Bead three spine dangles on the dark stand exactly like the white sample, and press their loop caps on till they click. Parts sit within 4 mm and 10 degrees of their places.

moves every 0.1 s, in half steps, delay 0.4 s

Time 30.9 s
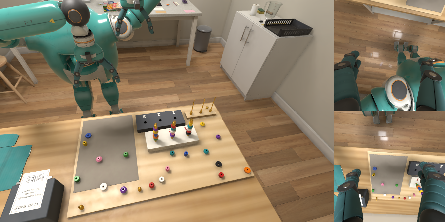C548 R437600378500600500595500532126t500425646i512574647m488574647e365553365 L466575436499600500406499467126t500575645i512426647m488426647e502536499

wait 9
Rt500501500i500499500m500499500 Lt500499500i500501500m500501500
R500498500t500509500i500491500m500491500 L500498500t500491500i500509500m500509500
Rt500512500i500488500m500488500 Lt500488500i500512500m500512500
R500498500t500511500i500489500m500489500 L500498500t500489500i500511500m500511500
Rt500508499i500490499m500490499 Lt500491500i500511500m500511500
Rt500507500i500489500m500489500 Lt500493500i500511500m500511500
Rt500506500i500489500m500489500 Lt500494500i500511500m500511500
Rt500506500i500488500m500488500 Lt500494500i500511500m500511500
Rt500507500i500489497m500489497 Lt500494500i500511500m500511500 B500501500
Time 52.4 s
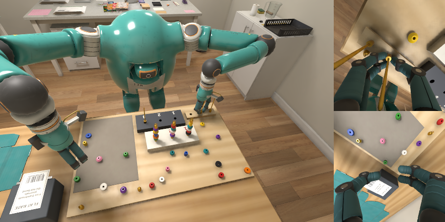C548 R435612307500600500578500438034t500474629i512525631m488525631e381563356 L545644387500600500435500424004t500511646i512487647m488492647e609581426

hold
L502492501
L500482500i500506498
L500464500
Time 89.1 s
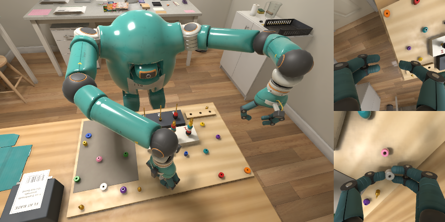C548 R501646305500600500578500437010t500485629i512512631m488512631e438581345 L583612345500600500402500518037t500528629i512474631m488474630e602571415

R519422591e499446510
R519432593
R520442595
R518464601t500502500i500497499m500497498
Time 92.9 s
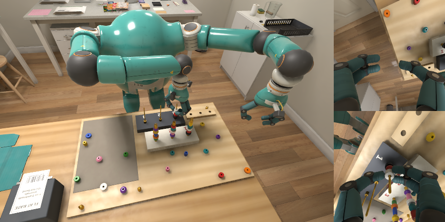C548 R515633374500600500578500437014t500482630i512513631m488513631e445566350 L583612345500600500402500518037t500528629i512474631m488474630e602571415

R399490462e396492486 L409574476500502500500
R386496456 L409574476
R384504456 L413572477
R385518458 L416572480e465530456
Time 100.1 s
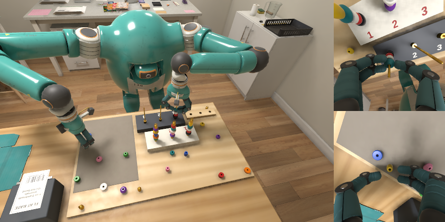C548 R422645339500600500578500437030t500476629i512523631m488523631e358569373 L514633375500600500402500519014t500518630i512487631m488487631e587579393

Rt500503500i500495500m500495500 L512440495500498500500t500508500i500490500m500490500
Rt500503500i500495500m500495500 L528444491500496500500t500505500
Rt500504500i500495500m500495500 L551460482502494501500
Rt500504500i500495500m500495500 L577474472502492501500
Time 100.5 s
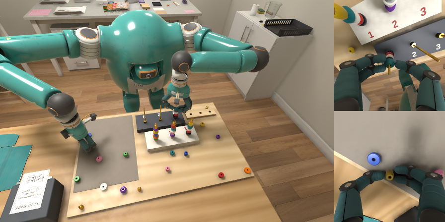C548 R422652339500600500578500437019t500482629i512517631m488517631e358572371 L514630375500600500402500519018t500520630i512485631m488485631e587578394

Rt500504500i500495500m500495500 L597484466500488500500e549494560
Rt500500499i500500499m500500499 L609488463500488500500e547492566
Rt500501498i500499499m500499499 L615490463500488500500
L616488461501488498500
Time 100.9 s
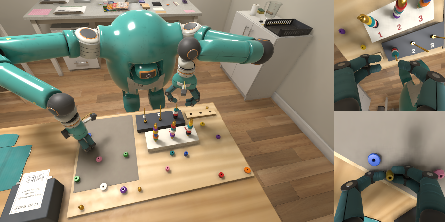C548 R422652339500600500578500437010t500485630i512512631m488512631e358572371 L520619373500600500401500516033t500526630i512476631m488476631e590572398

Rt500503498i500498499m500498499 L613490462501488498500
Rt500502499 L612488460500486500500
L613490462499486498500
L606490464499488498500
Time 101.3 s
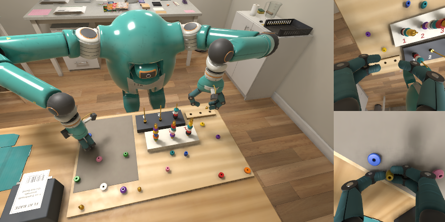C548 R422652339500600500578500437008t500485630i512510631m488510631e358572371 L543616364499600500400499507034t500527630i512475631m488475631e600571412

L588492471501490498500
L561494478500494500500
L529498488
L509498496499498498500
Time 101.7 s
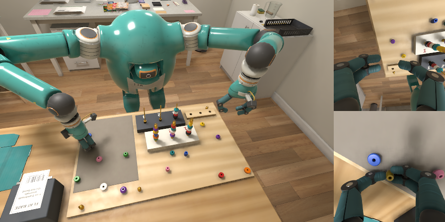C548 R422652339500600500578500437007t500486629i512510631m488510630e358572371 L568613356499600500400499498034t500527630i512475631m488475631e604571419

L500500500
hold
hold
hold
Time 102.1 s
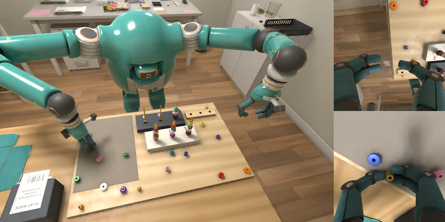C548 R422652339500600500578500437007t500486629i512510631m488510630e358572371 L582612351499600500400499493034t500527630i512475631m488475631e605571420

Lt500501502i500498502m500498502
Lt500510509i500488510m500488510
Lt500528516i500470516m500470516
Lt500538514i500462514m500462514
Lt500535507i500467507m500467507
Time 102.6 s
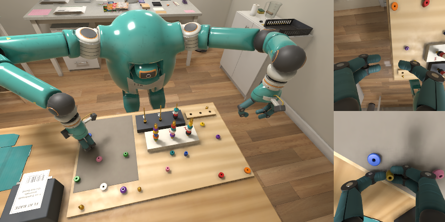C548 R422652339500600500578500437007t500486629i512510631m488510630e358572371 L582612351500600500400500492034t500527630i512475631m488475631e605571420

hold
Lt500513499i500488499m500488499
Lt500506499i500494499m500494499
hold
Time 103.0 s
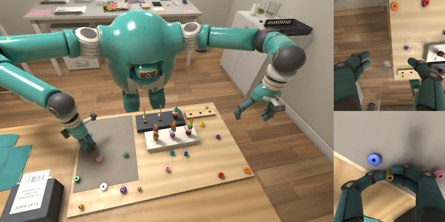C548 R422652339500600500578500437007t500486629i512510631m488510630e358572371 L582612351500600500400500492097t500557647i512443648m488443647e605571420

Lt500497500i500503500m500503500
R500492500 Lt500489500i500511500m500512500
R500484500 Lt500489500i500511500
R502468501 Lt500490499i500510499m500510499
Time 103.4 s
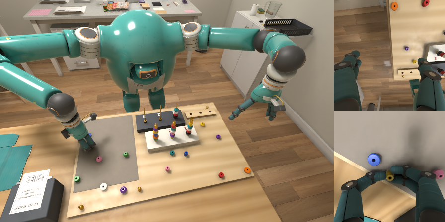C548 R422652339500600500578500437007t500486629i512510631m488510630e358572371 L582612351500600500400500492126t500575646i512426647m488426647e605571420

R508454502 Lt500493499i500510499m500510499
R534448512 Lt500494499i500510499m500511499
R564452523 Lt500494500i500511500m500512500
R590454533 Lt500494500i500512500m500513500
R605454539e572486440 Lt500493500i500513500m500513500
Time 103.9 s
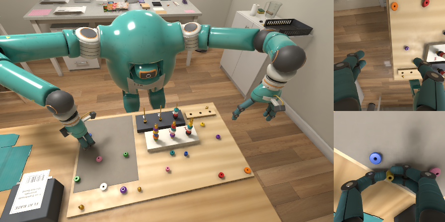C548 R422648339500600500578500437007t500486629i512510630m488510630e358570372 L582612351500600500400500492108t500563646i512438647m488439647e605571420

R612452543 Lt500492500i500512500m500512500
R614450546 Lt500491500i500512500m500512500
R612452543 Lt500491500i500512500m500512500
R613454541 Lt500491500i500512500m500512500
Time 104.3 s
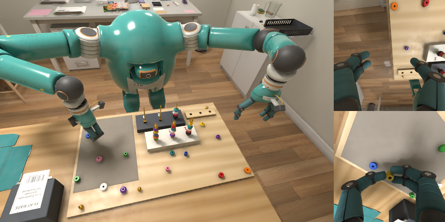C548 R435637344500600500578500437007t500486629i512510630m488510630e364569366 L582612351500600500400500492088t500556646i512451647m488452646e605571420

R614454544e620470466 Lt500491500i500510500m500505500
R614456544e621468477 Lt500489500i500505500m500505500e498490501
R614464544t500502501i500497499m500497499e622474488 Lt500488500i500504500m500503500
R618472545e628478498 Lt500488500i500502500
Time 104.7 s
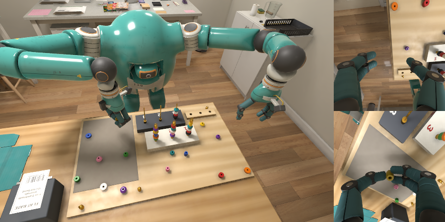C548 R459627353500600499578500437007t500486629i512510630m488510630e385565353 L582612351500600500400500492064t500546646i512465647m488466646e605571420

R620476545e627480508 Lt500498500i500504500m500503500
R618478545e622486517 Lt500498500i500501500m500501500
R601486538e604492522 Lt500497499i500501500m500501500
R577496529e579498521 Lt500495499i500502500m500502500
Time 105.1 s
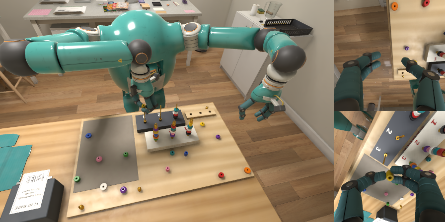C548 R484618362500600500578500437007t500486629i512510630m488510630e412559347 L582612351500600500400500492044t500534646i512474647m488473646e605570420

R544500515e542496514 Lt500499500i500499500m500501500
Re513502504 Lt500499500m500499500
R500500500
hold
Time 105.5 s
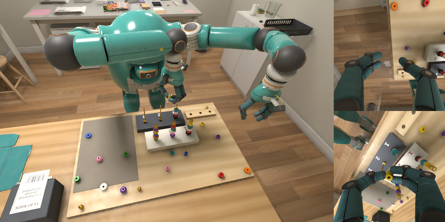C548 R509613372499600500578500437007t500485631i512509630m488509630e438556351 L582612351500600500400500492036t500529646i512476646m488475646e605570420

R500502500
R500518500t500502498m500499500
R498536499
R498538499
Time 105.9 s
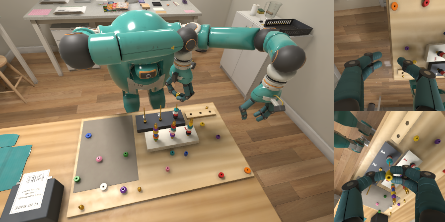C548 R515613374500600500578500437007t500485631i512509630m488509630e444556352 L582612351500600500400500492034t500527645i512476647m488475646e605570420

R500530500
R500522500
R500518500
R500520500
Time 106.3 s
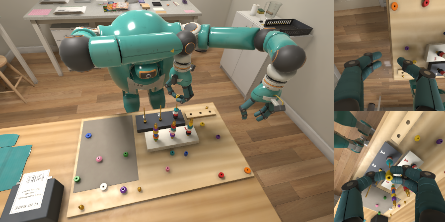C548 R515617374500600500578500437007t500485630i512509630m488509631e444558352 L582612351500600500400500492034t500526645i512475647m488475646e605570420

R500526500
R501528498e504508499
R500524500
R500514500
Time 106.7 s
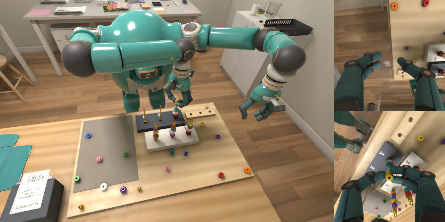C548 R515622374500600500578500437007t500485630i512509630m488509631e444561351 L582612351500600500400500492034t500526645i512475647m488475646e605570420

R500506500
hold
hold
Ri500499500
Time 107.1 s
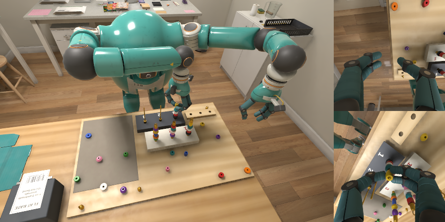C548 R515628374500600500578500437007t500485630i512509630m488509631e445563350 L582612351500600500400500492034t500526645i512475647m488475646e605570420

R500502500t500501500i500499500m500499500
R500500500t500498500i500501500m500501500
R500492500t500497500i500503500m500503500
R501472498t500496500i500504500m500505500
R496456493500504500500t500493500i500509500m500509500
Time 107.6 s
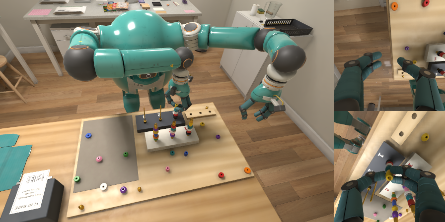C548 R515629374500600500578500437007t500485630i512509631m488509631e445563350 L582612351500600500400500492034t500526645i512475647m488475646e605570420

R484454475500518500500t500488501i500515500m500515500
R472458452500532500500t500491501m500512500
R459464432500546500500t500495500i500508500
R449470417500558500500
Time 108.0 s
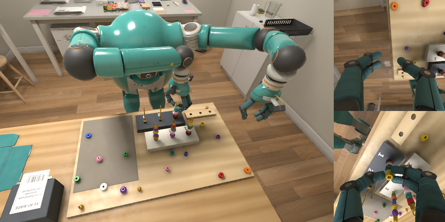C548 R515626374500600500578500437012t500483630i512512631m488512631e444562350 L582612351500600500400500492034t500526645i512475647m488475646e605570420

R445480409502564501500t500500499e435486494
R446490407500564500500t500500499
R446496405499564502500
R446502407499564502500
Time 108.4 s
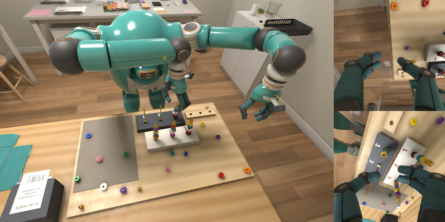C548 R509617364500600500562499421035t500473631i512525631m488525631e436558349 L582612351500600500400500492034t500526645i512475647m488475646e605570420

R445510409500564500500
R447520412500562500500
R447542412498560499500e468518495
R450560415498558499500e475526493
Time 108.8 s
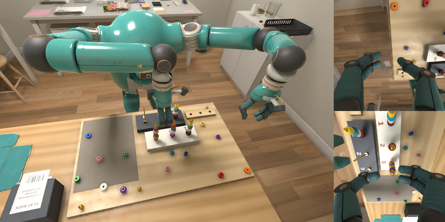C548 R497614344500600500518500402036t500473630i512525631m488526631e423556348 L582612351500600500400500492034t500526645i512475647m488475646e605570420

R451572417500556500500e481532492
R452574415500556500500e488538490
R451576417498558501500
R454570422498556501500
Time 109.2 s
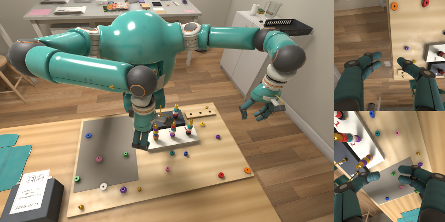C548 R485619324500600500471500404036t500473629i512525631m488526631e414560347 L582612351500600500400500492034t500526645i512475647m488475646e605570420

R462558437498544499500
R474540455498530499500
R486522475498516499500
hold
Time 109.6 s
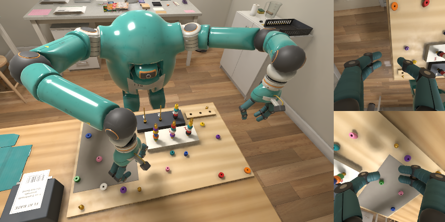C548 R474635306500600501433500426036t500473629i512526631m488526631e412568345 L582612351500600500400500492034t500526645i512475647m488475646e605570420

hold
hold
hold
R500510500500512500500t500504500i500496500m500496500
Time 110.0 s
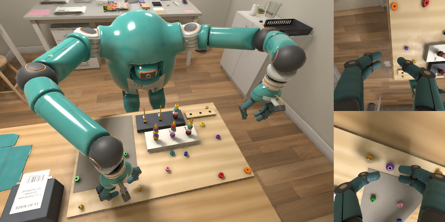C548 R468644296500600500417500444036t500473629i512526631m488526631e413574344 L582612351500600500400500492034t500526645i512475647m488475646e605570420

R500520500500522500500t500502499i500498499m500498499
R500528500500518500500t500503500i500497500m500497500
R500532500500510500500i500499499m500499499
R500530500t500501500m500499500
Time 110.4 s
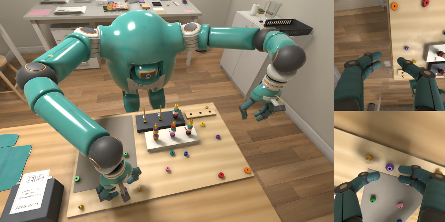C548 R468644296500600500417500444036t500473629i512525631m488526631e412574344 L582612351500600500400500492034t500526645i512475647m488475646e605570420

R500522500500502500500t500499500i500499500
R502510501t500501500i500498500m500498500
Ri500499500m500499500
R500500500t500502500i500499500m500498500
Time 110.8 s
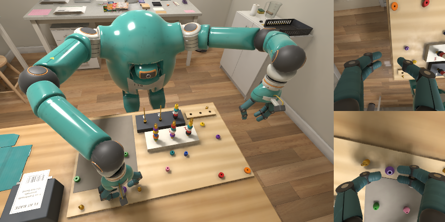C548 R468650296500600500411500455030t500476629i512523631m488523631e413577344 L582612351500600500400500492034t500526645i512475647m488475646e605570420

Rt500501500i500501500m500501500
Rt500504500i500496500m500496500
Rt500504500m500495500
Rt500504500
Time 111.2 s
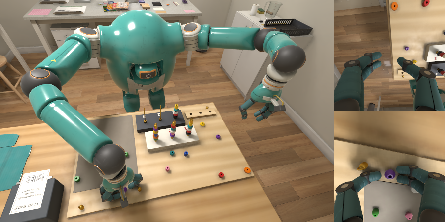C548 R468653296500600500410500456028t500477629i512521630m488522630e413579343 L582612351500600500400500492034t500526645i512475647m488475646e605570420

Rt500504500i500495500m500495500
Rm500495500
Rt500503500i500496500m500495500
Rt500501500i500495500m500495500
Rt500500499i500499500m500500499
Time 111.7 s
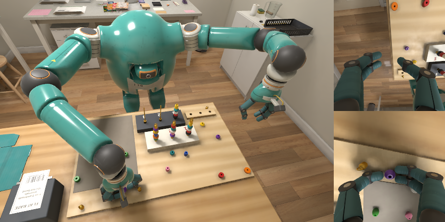C548 R468653296500600500410500456021t500480630i512518630m488518630e413579343 L582612351500600500400500492034t500526645i512475647m488475646e605570420

Rt500501498m500500499
hold
Rt500503499i500498499m500498500
hold
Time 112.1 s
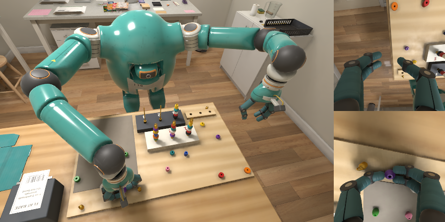C548 R468653296500600500410500456014t500483630i512514631m488513631e413579343 L582612351500600500400500492034t500526645i512475647m488475646e605570420

hold
R500494500
R500482500m500498499
R501464502e499476502
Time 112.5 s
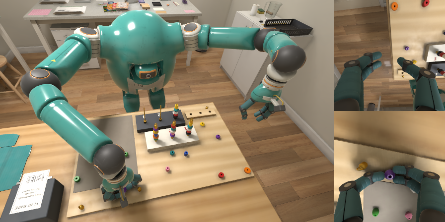C548 R468653296500600500410500456015t500483629i512515631m488514630e413579343 L582612351500600500400500492034t500526645i512475647m488475646e605570420

R504452509500496500500e497468503
R512442531500488500500e490462505
R522438554500478500500
R530436575500472500500
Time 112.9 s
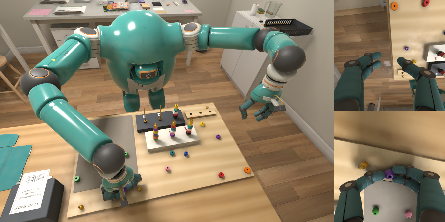C548 R468651296500600500410500456014t500483629i512514631m488513631e413578343 L582612351500600500400500492034t500526645i512475647m488475646e605570420

R533434587502466501500
R534432591502464501500
R536432592502464501500e505454512
R536436590502466501500
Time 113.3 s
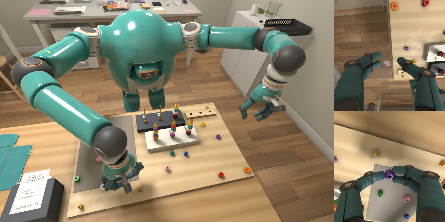C548 R471639302500600500415500448014t500483629i512514631m488513631e411570345 L582612351500600500400500492034t500526645i512475647m488475646e605570420

R536442592502466501500
R536458592500466500500
R536474590500464500500
R536484590502464501500
